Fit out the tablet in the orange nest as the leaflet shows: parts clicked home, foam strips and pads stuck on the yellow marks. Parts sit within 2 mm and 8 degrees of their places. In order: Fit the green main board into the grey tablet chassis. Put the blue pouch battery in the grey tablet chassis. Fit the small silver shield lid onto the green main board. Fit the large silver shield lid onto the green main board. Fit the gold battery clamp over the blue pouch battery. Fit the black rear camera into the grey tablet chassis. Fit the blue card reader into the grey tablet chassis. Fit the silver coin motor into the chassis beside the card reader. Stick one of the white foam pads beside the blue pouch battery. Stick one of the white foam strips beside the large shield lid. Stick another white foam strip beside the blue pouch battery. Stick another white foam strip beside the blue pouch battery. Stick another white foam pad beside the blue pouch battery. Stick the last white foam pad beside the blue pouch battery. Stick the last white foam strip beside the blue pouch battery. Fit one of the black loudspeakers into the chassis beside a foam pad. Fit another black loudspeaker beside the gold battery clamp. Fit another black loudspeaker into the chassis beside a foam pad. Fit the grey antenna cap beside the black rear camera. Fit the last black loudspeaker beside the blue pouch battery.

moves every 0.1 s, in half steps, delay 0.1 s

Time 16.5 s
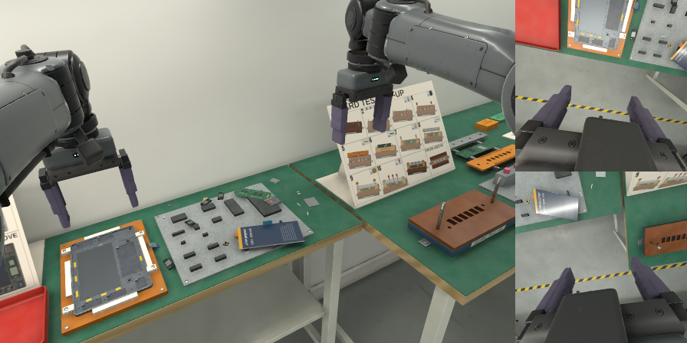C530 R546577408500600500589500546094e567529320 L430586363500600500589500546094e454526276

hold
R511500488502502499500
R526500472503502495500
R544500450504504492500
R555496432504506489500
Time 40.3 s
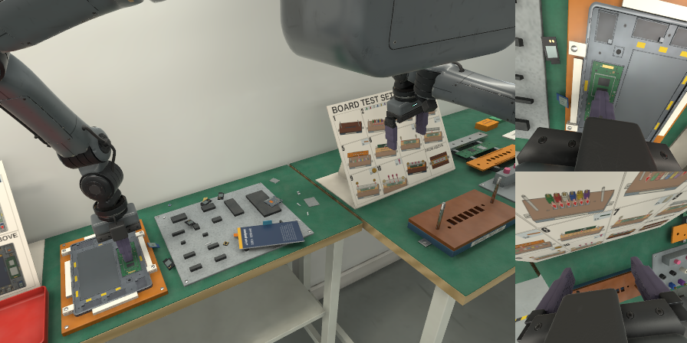C530 R598611469518598510589480542094e630565384 L412648404500600500411501454000e407516362

L521472506500488500500
L540462513500476500500
L571470522500464500500
L600484531500456500500
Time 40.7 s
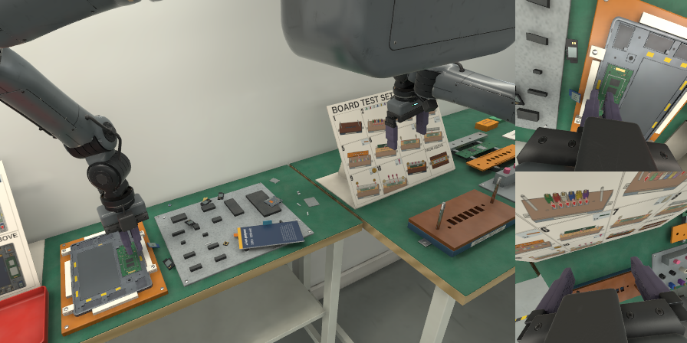C530 R598610469518598510589480542094e630566384 L422642407500600500420500439013e406515361

L613494535500452500500
L613498535500450500500
L609500533499450498500
L609500533499450498500e527538563
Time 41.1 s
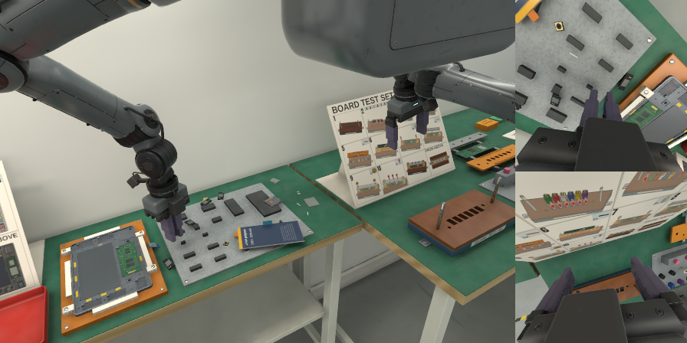C530 R598610469518598510589479542094e630566384 L443641413500600500444500417013e408520368

L612500534500450500500
L613500535500450500500
L612500534500450500500
L611500535500450500500
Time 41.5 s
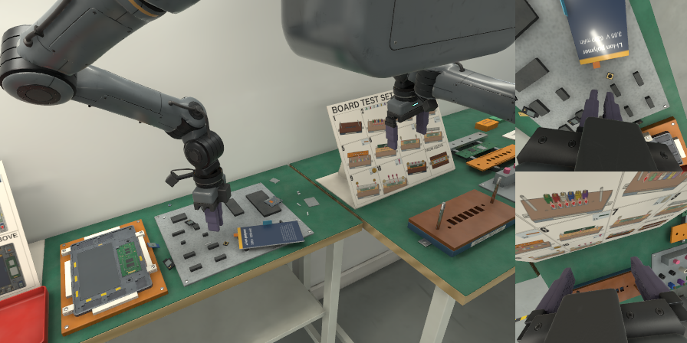C530 R598610469518598510589479542094e630566384 L468641421500600500479500402013e416530381

L611500535500454500500e565546568
L606500533498462501500
L586500527499478498500
L558500516
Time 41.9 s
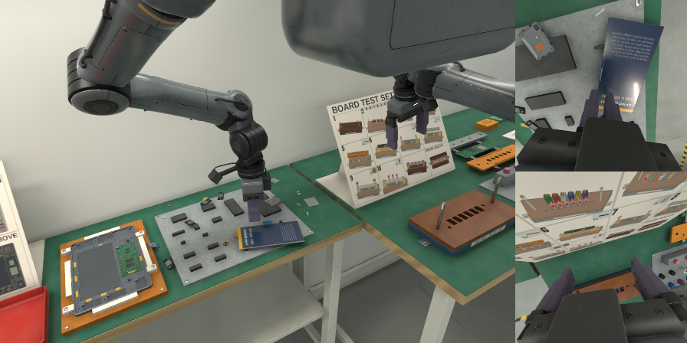C530 R598610469518598510589479542094e630565384 L492641429500600500510500401013e430540395

L525500508500498500500
hold
hold
hold
hold
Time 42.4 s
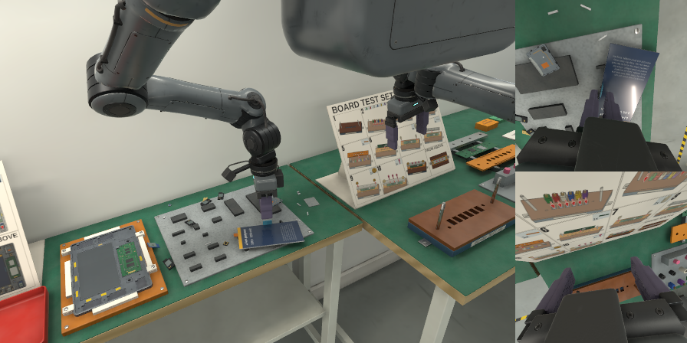C530 R598610469518598510589480542094e630565384 L497641430500600500512500401013e435543400

L500514500
L498528501
L500530500
L500522500
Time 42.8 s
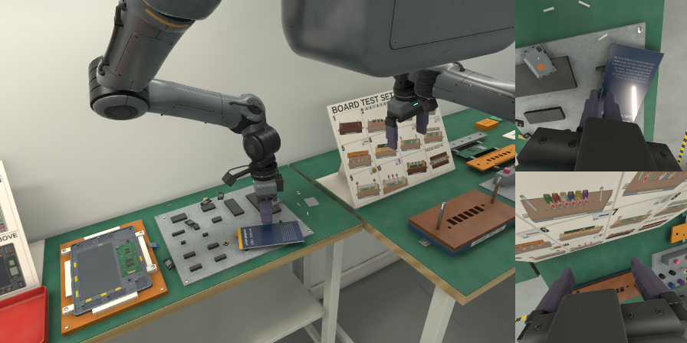C530 R598610469518598510589480542094e630565384 L497645430500600500512500401013e436544399

L500514500
L500508500
L500504500
hold
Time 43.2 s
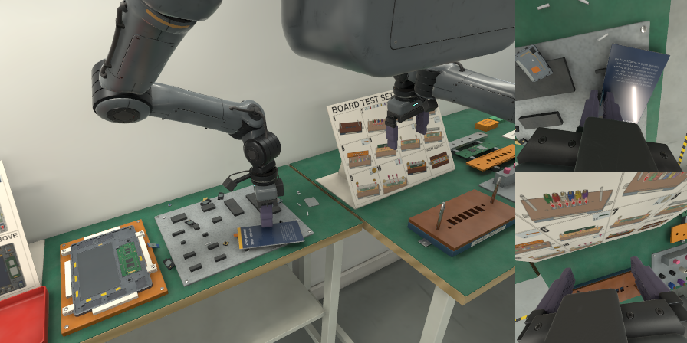C530 R598610469518598510589480542094e630565384 L497648430500600500512500401013e437545399

hold
L500500500500500500487
hold
hold
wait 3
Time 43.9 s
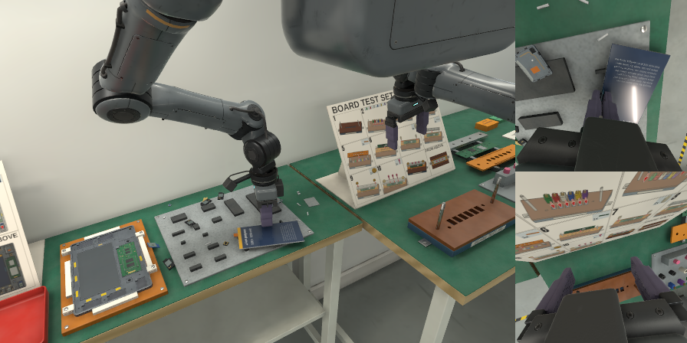C530 R598610469518598510589480542094e630565384 L497648430500600500512500401001e437545399

L498498501
L500492500
L500482500
L500472500
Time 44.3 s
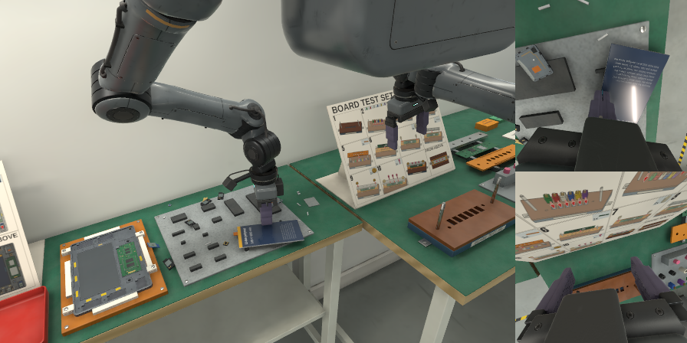C530 R598610469518598510589480542094e630565384 L497646430501600500512500401000e437545399

L498466501
L498476501
hold
hold
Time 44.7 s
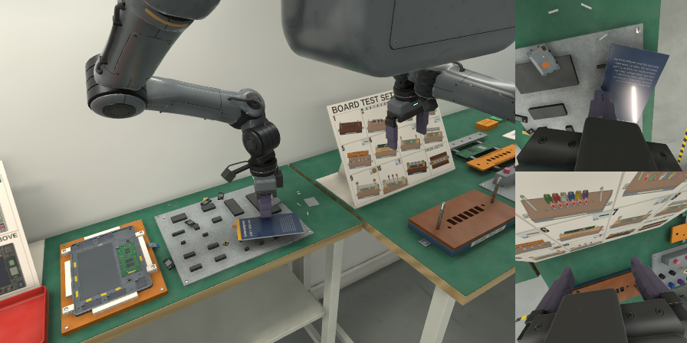C530 R598610469518598510589480542094e630565384 L497641430500600500512500401000e435543399

hold
L478496492500510500500
L449492483500522500500e460472481
L418492475500532500500
L402494470500540500500
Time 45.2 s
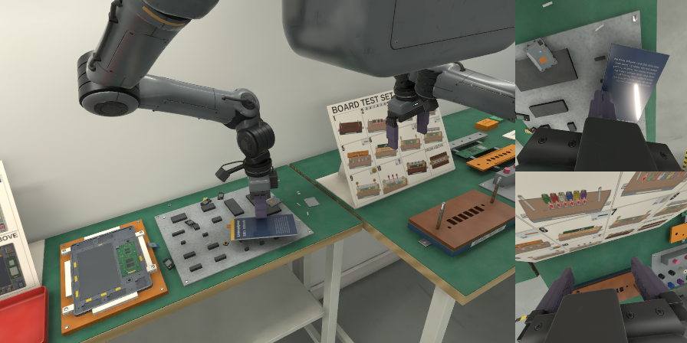C530 R598610469518598510589479542094e630566384 L492640428500600500503500400000e431540397

L395498466500542500500
L395500466500542500500
L396500467499544498500
L396500467499544498500e457450442
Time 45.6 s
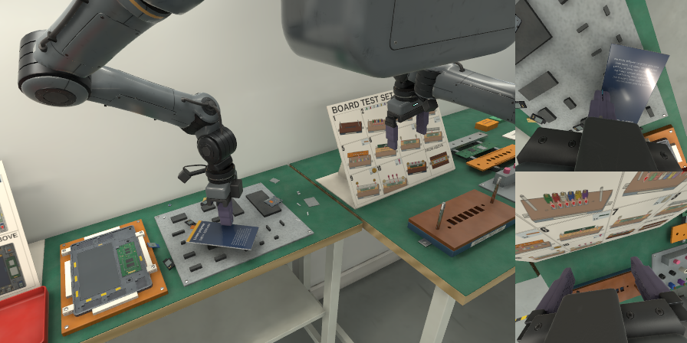C530 R598610469518598510589480542094e629566384 L469640422500600500473500404000e417531384

L395498468500544500500e464452444
L396498467500544500500e471458444
L396500467500544500500e476462444
L395500466500544500500e482464450
